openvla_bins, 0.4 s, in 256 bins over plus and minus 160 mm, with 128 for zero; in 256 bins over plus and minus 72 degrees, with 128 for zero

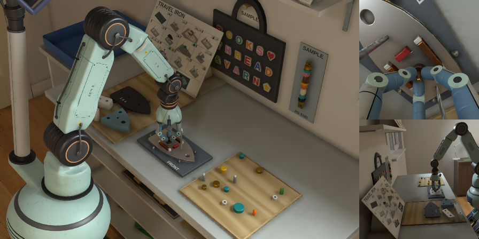R -39 64 1869, -1 77 63, -88 -31 36, 9, tips 0 -12 146, 11 6 147, -11 6 147. Base. Camera 1261, 0 -78 -62

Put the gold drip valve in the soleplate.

128 108 112 128 128 128 44 128 121 128 134 131 127 123 131 128 128 128 128
